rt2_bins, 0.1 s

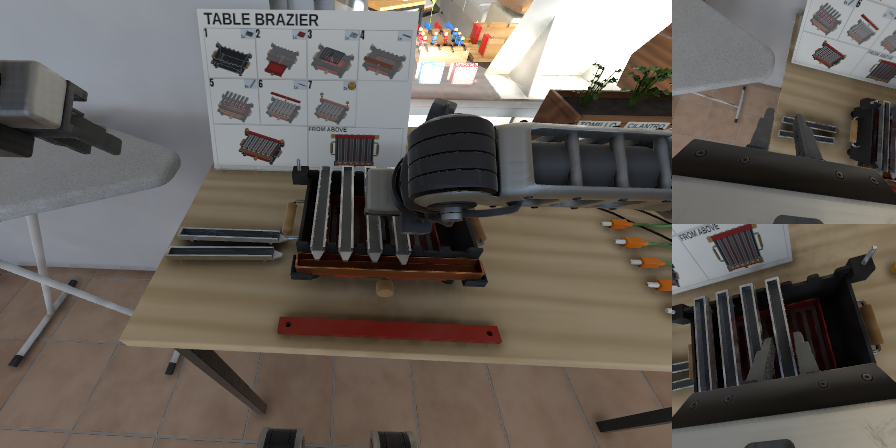R 420 -85 101, 58 -1 -82, -3 -100 0, 28. L 414 300 210, 57 -1 -82, -3 -100 0, 28. Base. Head 1 49. Camera 118 2 407, 66 1 -75, 2 -100 0

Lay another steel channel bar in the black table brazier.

0 128 128 128 128 128 128 175 128 128 128 128 128 128 191 128 128 128 128 128
